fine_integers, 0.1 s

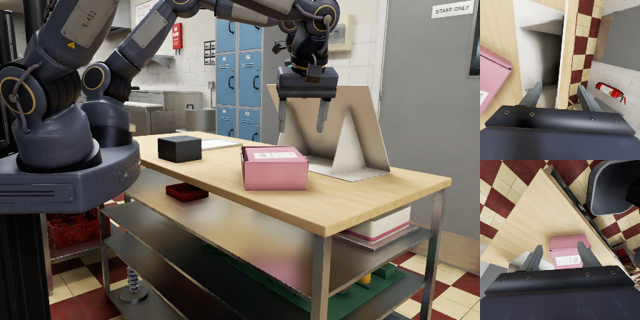R 570 -164 1020, 1 37 -93, -100 3 0, 70. L 691 238 1094, 40 27 -87, 73 48 48, 70. Base. Camera 400 -917 1103, 5 98 -20, 100 -5 1
56962,-16405,101972,-19810,20405,3821,6974,69080,23824,109362,13372,24969,6467,7020,0,0,0

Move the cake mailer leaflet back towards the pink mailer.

56958,-16403,101974,-19811,20406,3815,6974,66934,22600,113295,13367,24979,6469,7020,3,-2,0
